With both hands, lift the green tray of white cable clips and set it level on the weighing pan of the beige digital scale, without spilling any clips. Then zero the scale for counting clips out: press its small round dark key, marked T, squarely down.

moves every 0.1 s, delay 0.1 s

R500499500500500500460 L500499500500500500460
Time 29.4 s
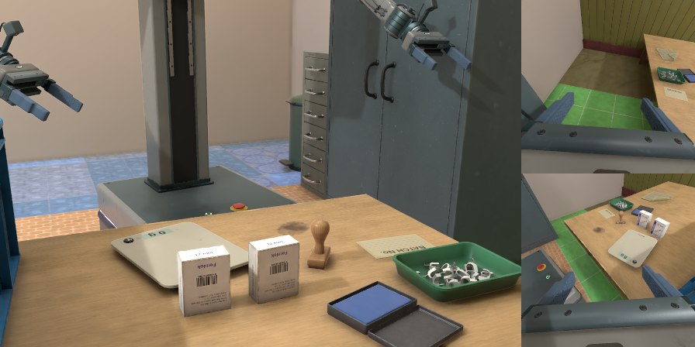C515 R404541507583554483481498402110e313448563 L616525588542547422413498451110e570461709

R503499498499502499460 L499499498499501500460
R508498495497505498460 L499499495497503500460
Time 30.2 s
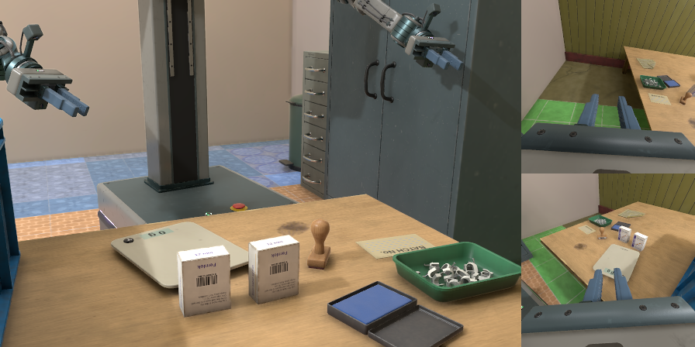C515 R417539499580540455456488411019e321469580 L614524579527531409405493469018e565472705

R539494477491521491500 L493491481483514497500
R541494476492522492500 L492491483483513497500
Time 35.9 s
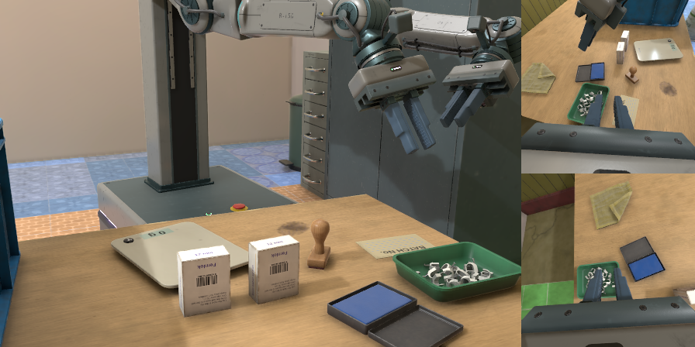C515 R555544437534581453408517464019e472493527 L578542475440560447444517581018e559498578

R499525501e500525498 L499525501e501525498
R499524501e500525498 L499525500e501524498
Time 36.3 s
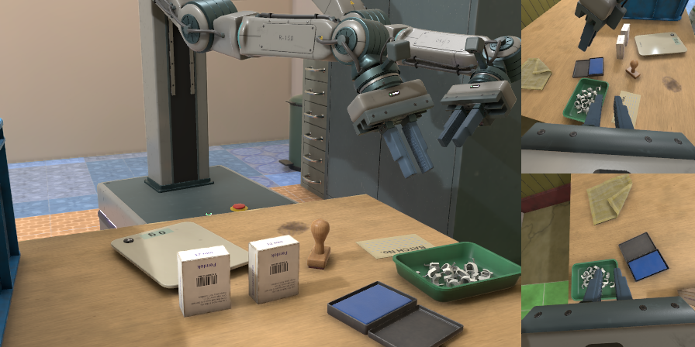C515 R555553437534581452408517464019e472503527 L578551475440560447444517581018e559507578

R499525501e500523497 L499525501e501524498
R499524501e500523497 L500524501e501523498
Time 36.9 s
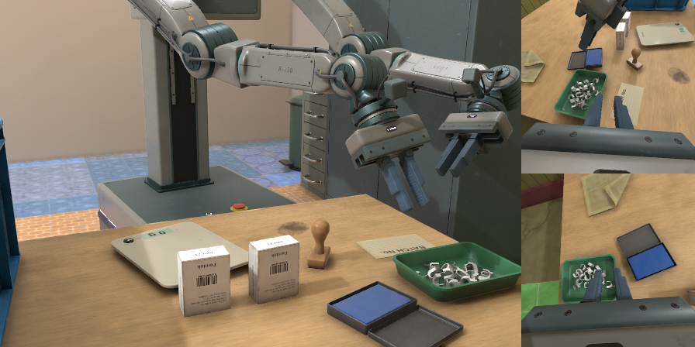C515 R555566437534581453408517464019e472515527 L578564475440560446444517581018e559520578

R499524501e500525498 L499524501e500525499
R499524501e500524498 L499525501e501525499
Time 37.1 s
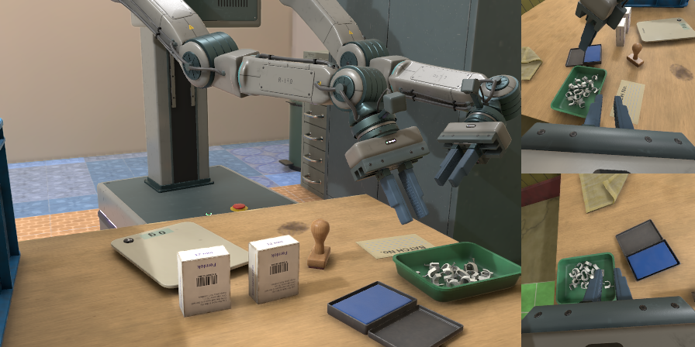C515 R555571436534581453408517464019e472520527 L578568475440560447444517581018e559524578

R499525501e500524498 L499525501e501524498
R499524501e501524497 L499525500e501524498
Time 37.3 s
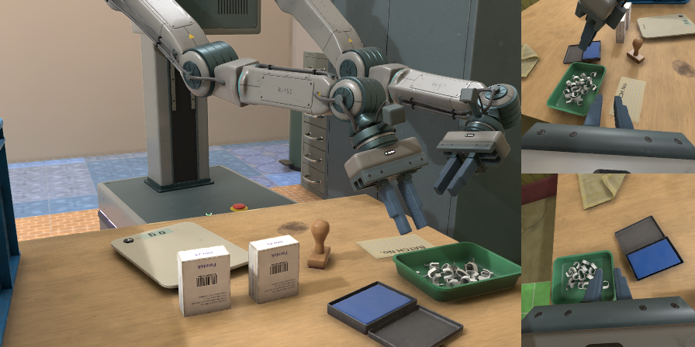C515 R554575437534581453408517464019e472524527 L578573475440560447444517581018e559529578

R499522500e501524498 L499521500e501525499
R499517500e501524498 L499517500e500525499
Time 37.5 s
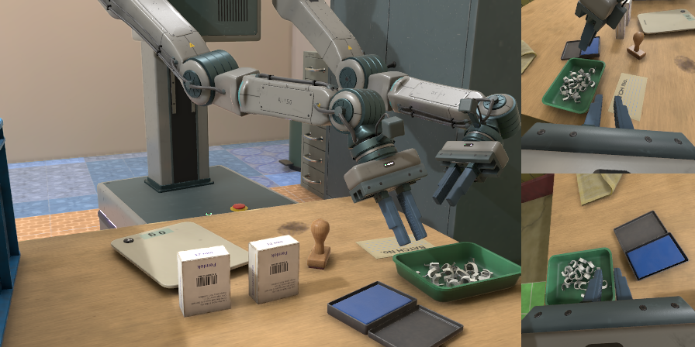C515 R554579437534581453408517464019e472529527 L578577475440560447444517581018e559533578

R500511501e501517498 L499511501e500518499
hold
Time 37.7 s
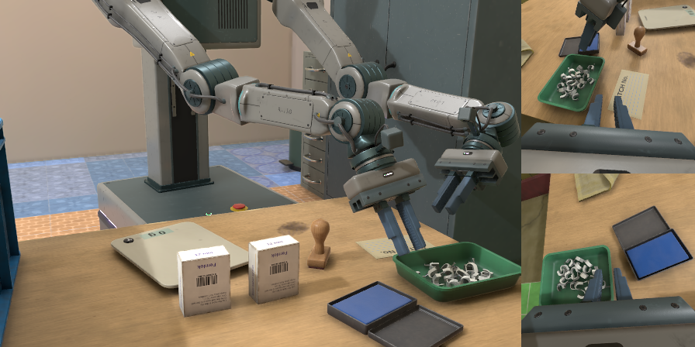C515 R554583436534581453408517464019e472533528 L578580475440560447444517581018e559537578

hold
hold
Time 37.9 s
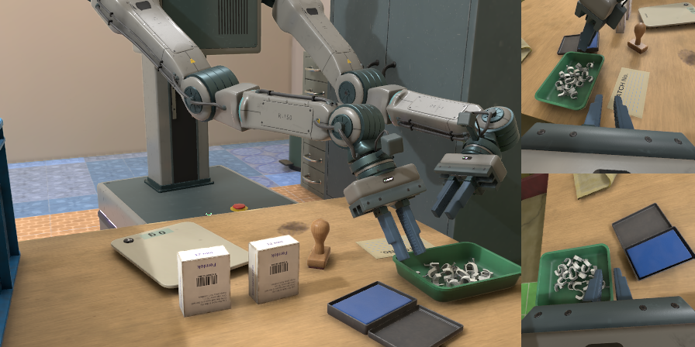C515 R555583437534581453408517464019e473534528 L578581475440560447444517581018e559538578

hold
R499501500
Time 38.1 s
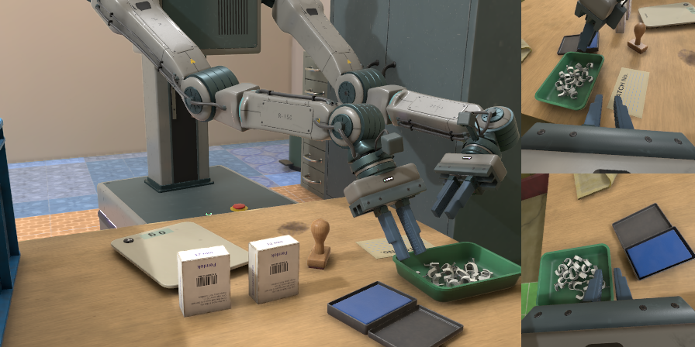C515 R555583437534581453408517464019e473533528 L578581475440560447444517581018e559538578

R499504499502500501500
R499509499504500501500
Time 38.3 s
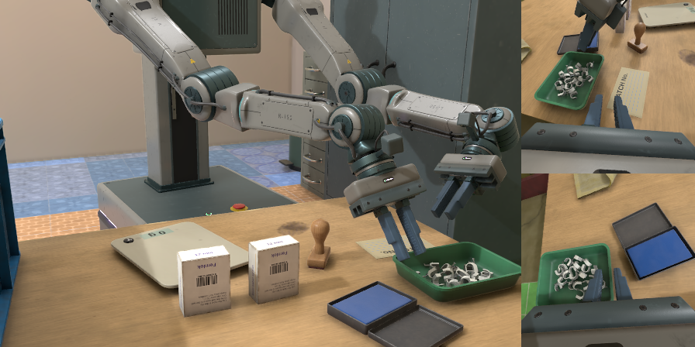C515 R555584437534581453408517464019e473533527 L578581475440560447444517581018e559538578

R501513498
R502516498
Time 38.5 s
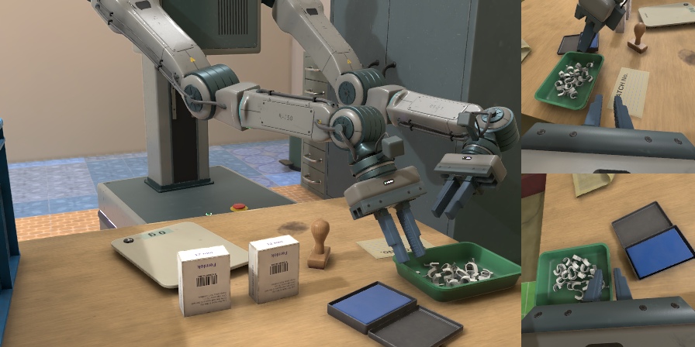C515 R555585436534583455408517464019e473531525 L578581475440560447444517581018e559538578

R503515497
R502512497
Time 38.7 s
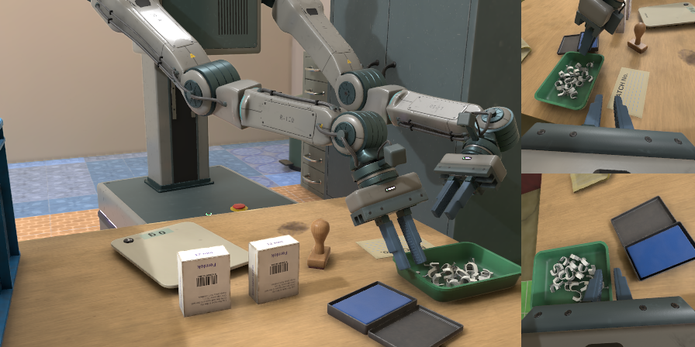C515 R555588436533583455408518464019e474528523 L578581475440560447444517581018e559538578

R501507498
hold
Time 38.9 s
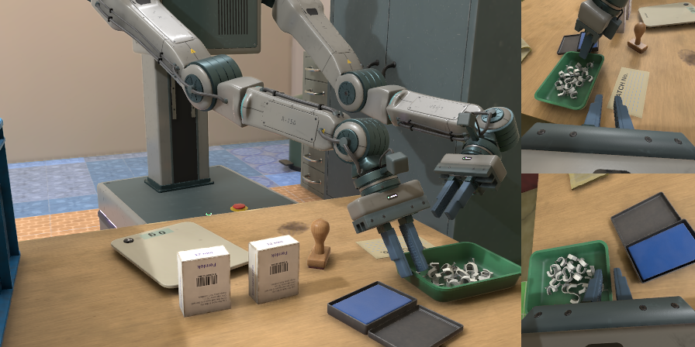C515 R556591435533583455408518464019e474526522 L578581475440560447444517581018e559538578

hold
R499499501500500500494
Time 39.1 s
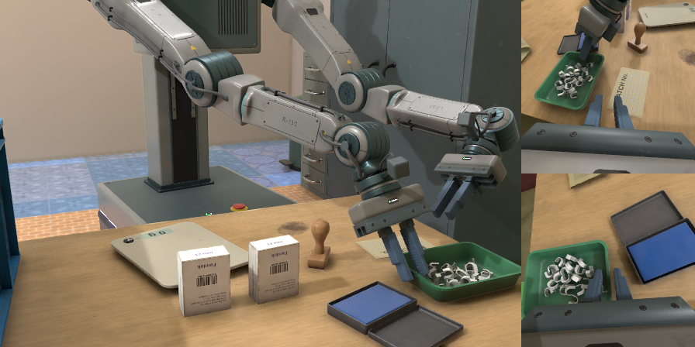C515 R556591435533583455408518464019e474525521 L578581475440560447444517581018e559538578

hold
hold
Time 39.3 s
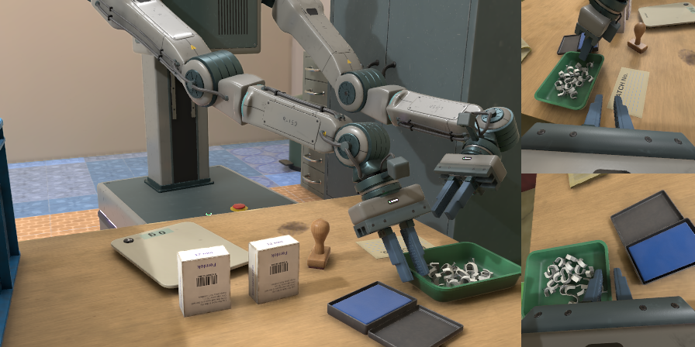C515 R556591435533583456408518464019e474525521 L578581475440560447444517581018e559538578

hold
hold
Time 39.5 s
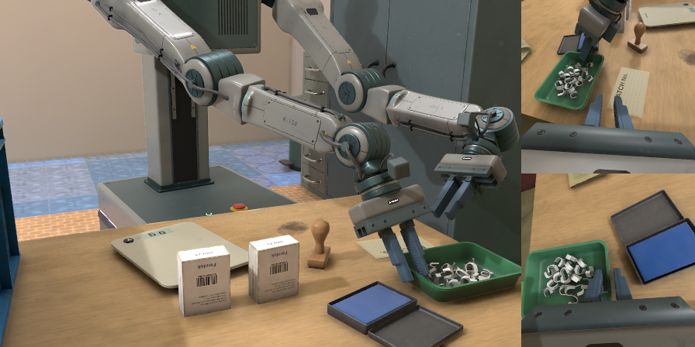C515 R556592435533583456408518464017e474525521 L578581475440560447444517581018e559538578

R499498501500500500496
hold
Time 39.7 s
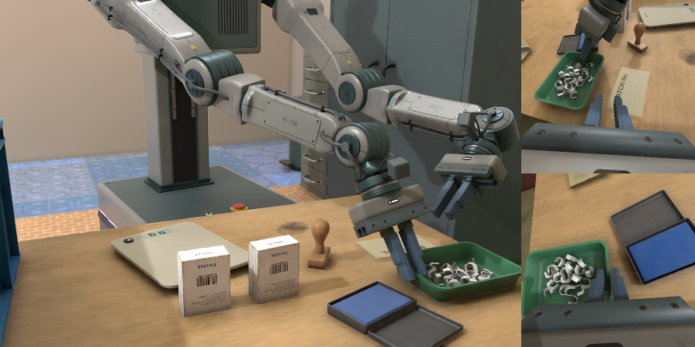C515 R556592435533583456408518464007e474525521 L578581475440560447444517581018e559538578

R499498501500500500497
hold
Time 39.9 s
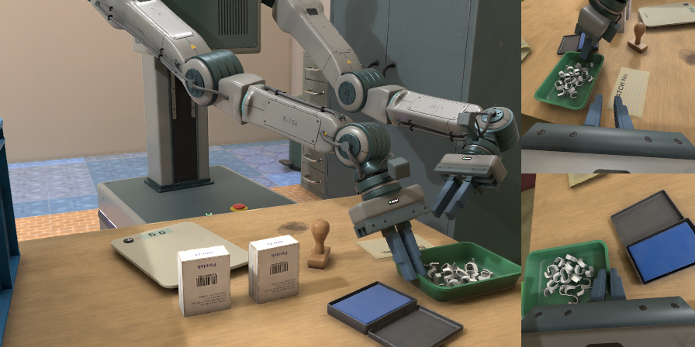C515 R556591435533583456408518464003e474525521 L578581475440560447444517581018e559538578

hold
hold
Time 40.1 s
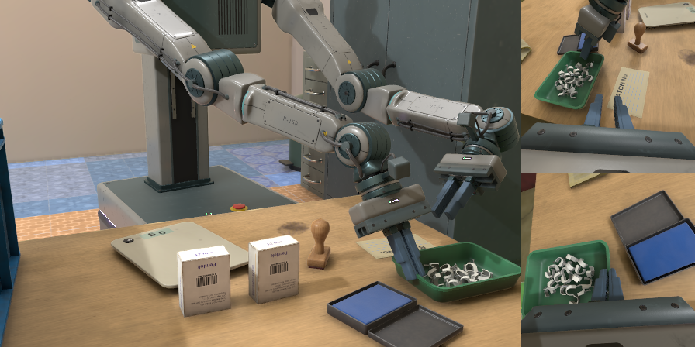C515 R556591435533583455408517464002e474525521 L578581475440560447444517581018e559538578

R498498501500499500497
hold
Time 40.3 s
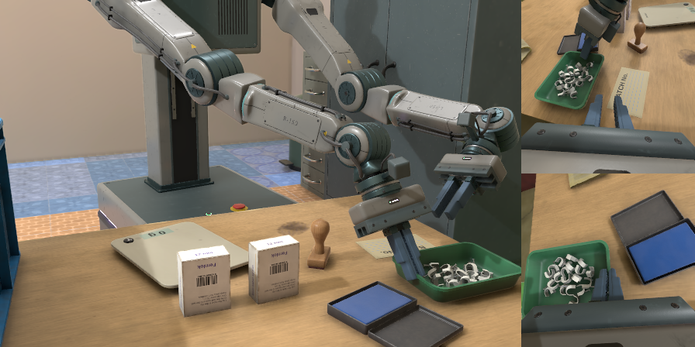C515 R556591435533583455408517464002e474525521 L578581475440560447444517581018e559538578

hold
R499498501500500500504
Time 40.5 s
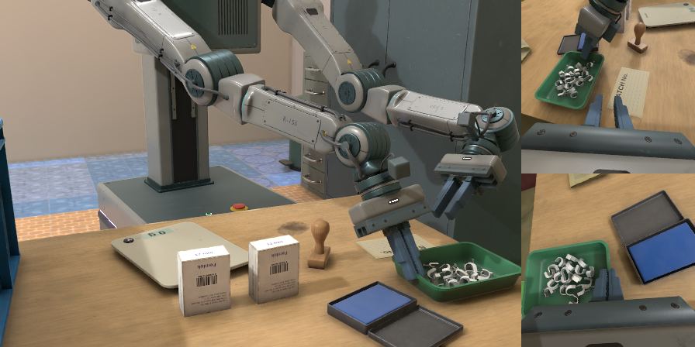C515 R556591435533583456409517463002e474525521 L578581475440560447444517581018e559538578

hold
hold
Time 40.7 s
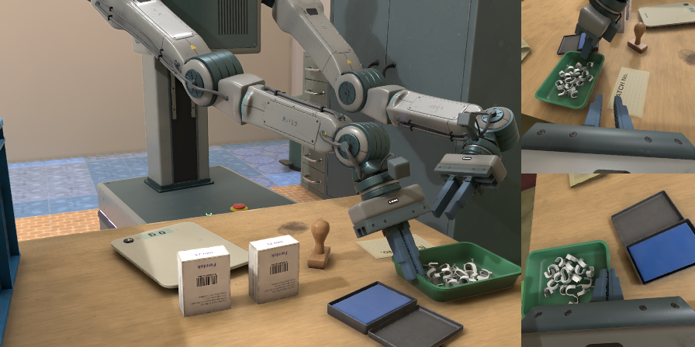C515 R556591435533583456408517464002e474525521 L578581475440560447444517581018e559538578

hold
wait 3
R500498504500497500500
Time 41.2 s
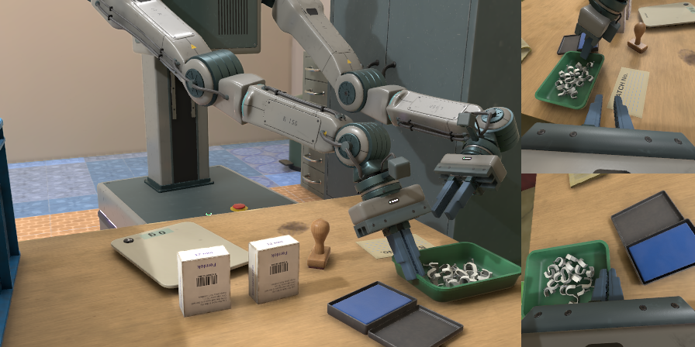C515 R556591435533583456408517464002e474525521 L578581475440560447444517581018e559538578

R502498507500494500500
R505498513500488499500
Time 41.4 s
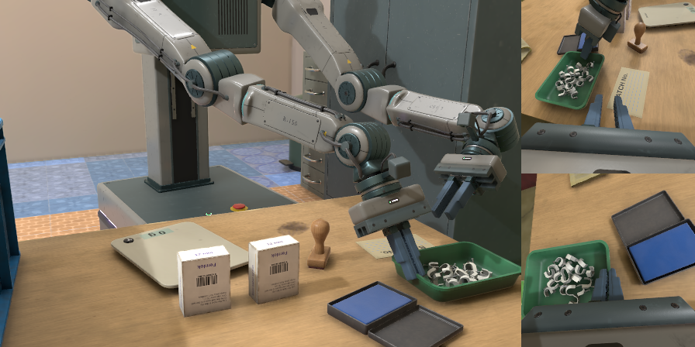C515 R556591436534583456409517461002e474526522 L578581475440560447444517581018e559538578

R507498517500484499500 L499499500
R507498517500484500500 L499502498
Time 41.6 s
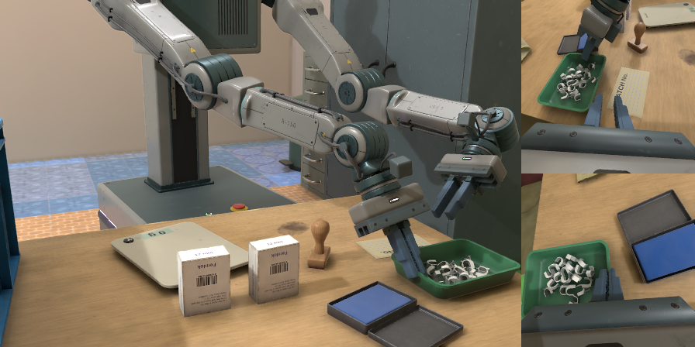C515 R558591438538583459413517454002e473528523 L578581475440560447444517581018e559538578

R506498514500488500500 L498505497
R504498509500493500500 L496510495499500500500
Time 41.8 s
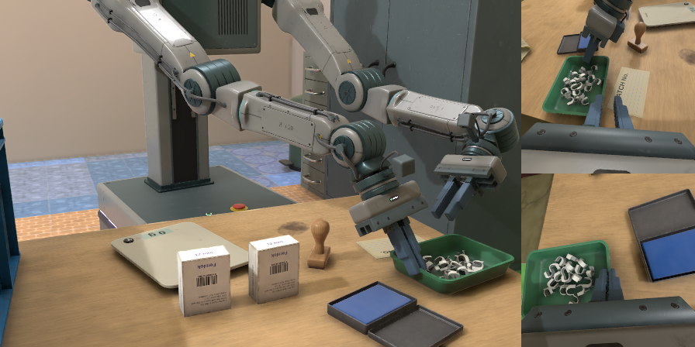C515 R559591441541583463417517447002e473530524 L578582475440560447444517581018e559537578

L495514493
L494516492
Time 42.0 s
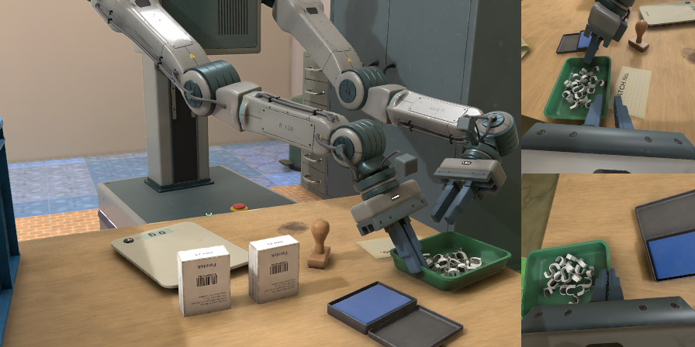C515 R560591442542583464418517445002e473531525 L577584474440559446444517581018e559536576

L494515493
L494512495
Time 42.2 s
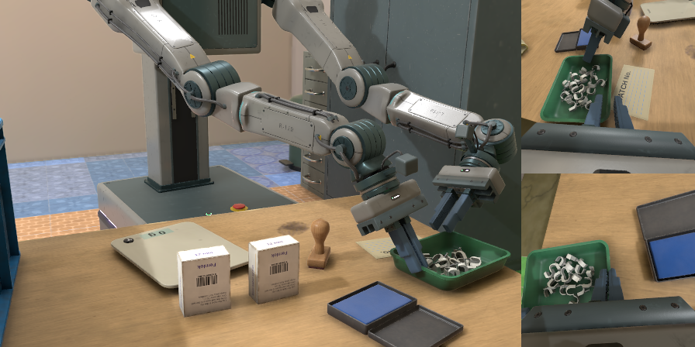C515 R560591442542583464419517444002e473531525 L576587472440559446444518581018e559534574

L495509496
L497505498
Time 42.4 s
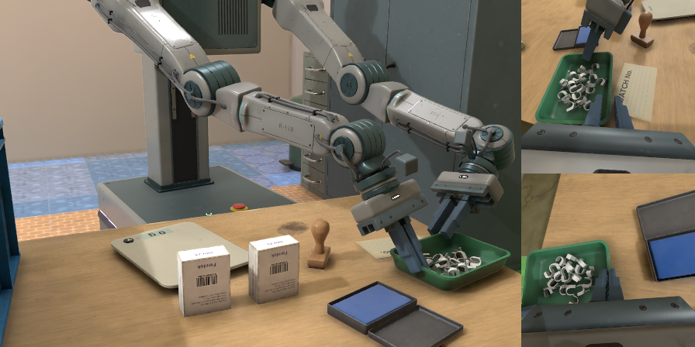C515 R560591442542583464419517444002e473531525 L576590471440559446444518581018e559532573

L498501499
hold
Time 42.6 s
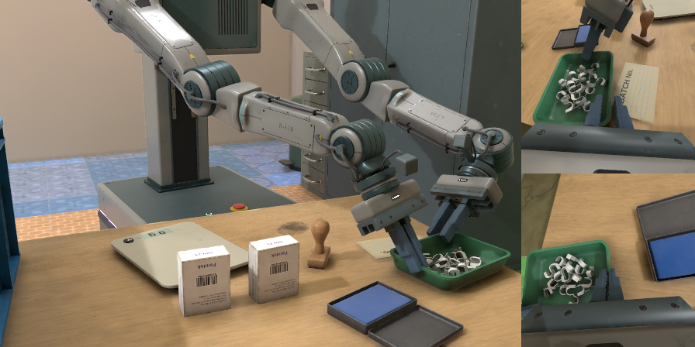C515 R560591442542583464419517444002e473530525 L575590471440559446444518581018e559531572

L499498501500500500494
hold
hold
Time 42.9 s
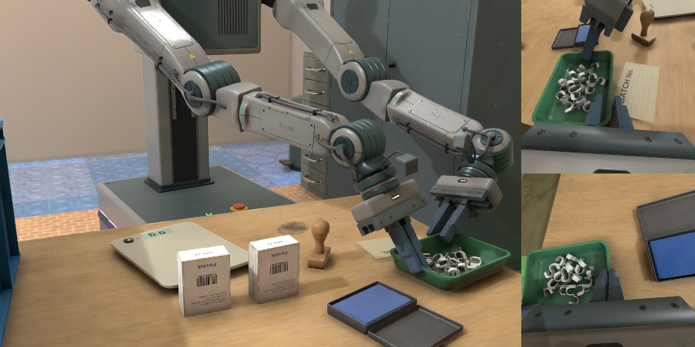C515 R560591442542583464419517444002e473530525 L575590471440559446444518581018e559531572

L499498501500500500496
hold
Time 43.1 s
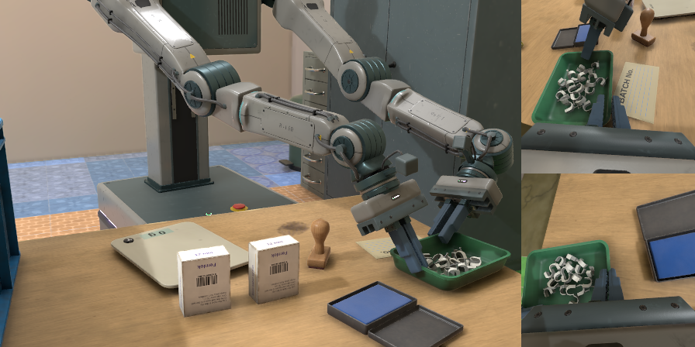C515 R560591442542583464419517444002e473530525 L575591471440559446444518581008e559531572

L499497501500500500497
hold
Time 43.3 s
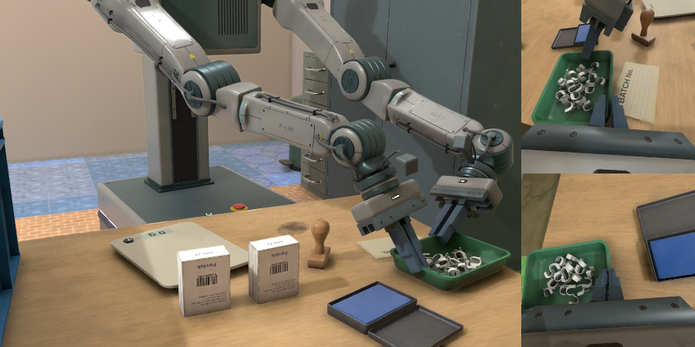C515 R560591442542583464419517445002e473530525 L575591471440559446444517581002e559530572

L499497501500500499497
hold
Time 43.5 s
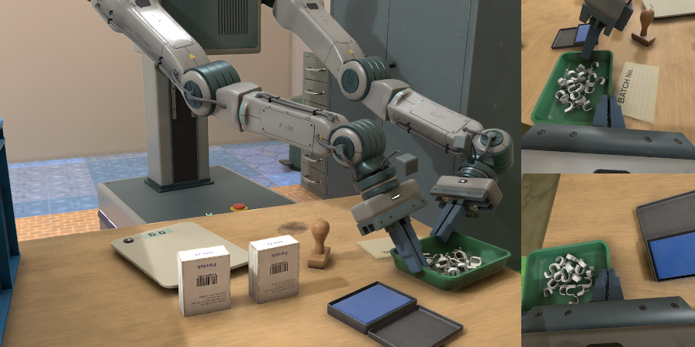C515 R560591442542583464418517445002e473530525 L575590471440559446444517581002e559531572

hold
L498498501500500500504
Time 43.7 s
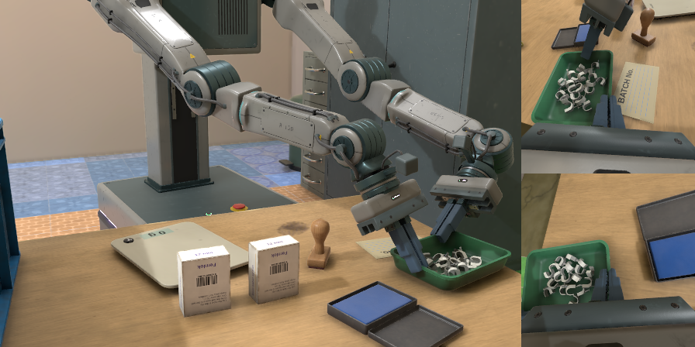C515 R560591442542583464418517445002e473530525 L575590471440560446444518581002e559531572

hold
hold
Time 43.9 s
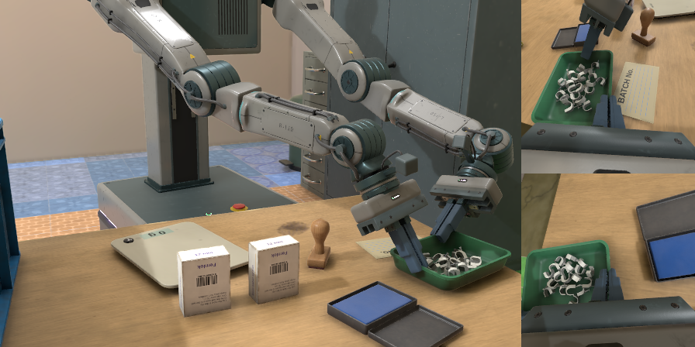C515 R560591442542583464419517445002e473530525 L575590471440560446444517581002e559531572

L499498501
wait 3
R499496501 L499495501e501495499
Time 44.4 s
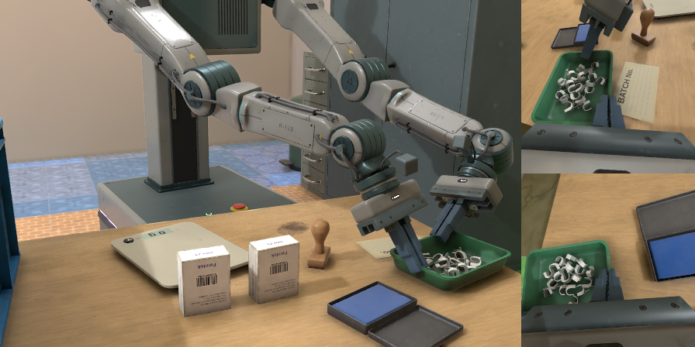C515 R560591442542583464418517445002e473530525 L575591471440559446444517581002e559531572

R499489501e500489498 L499489501e501489499
R499480501e500480498 L499479501e501481499
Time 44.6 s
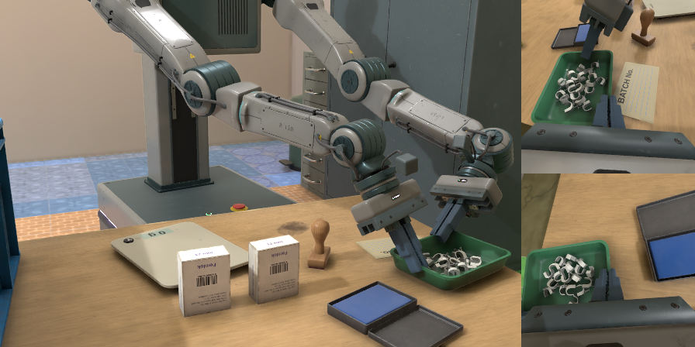C515 R560591442542583464418517445002e473530525 L575590471440560446444517581002e559530572

R499471501e500474498 L499471501e500475500
R499468501e500471498 L499467501e500473500
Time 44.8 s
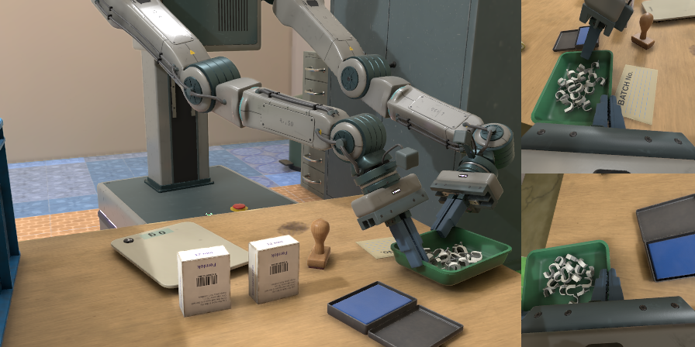C515 R560587442542583464418517445002e473526525 L575586471440560446444517581002e559527572

R499470501e500471498 L499470501e501471499
R499478501e500471496 L499477501e502470497
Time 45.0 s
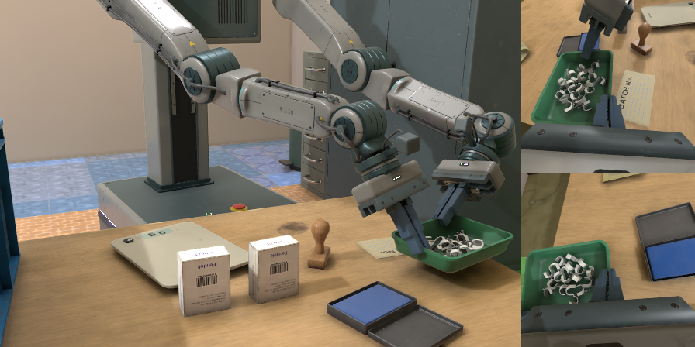C515 R560581442542583464418517445002e473522525 L575580471440560446445517581002e559523573

R499487501
hold
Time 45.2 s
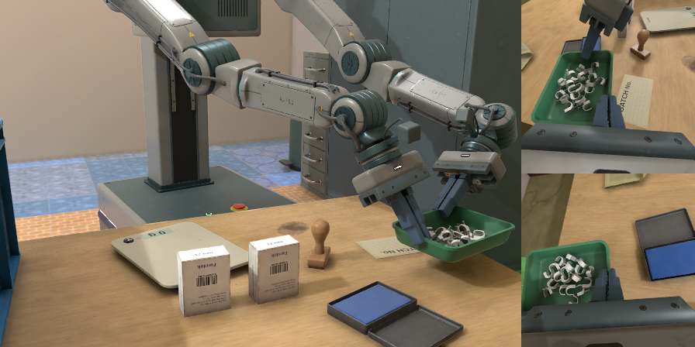C515 R560579442542583464418517445002e473518525 L575578471440560446444517581002e559518572

hold
hold
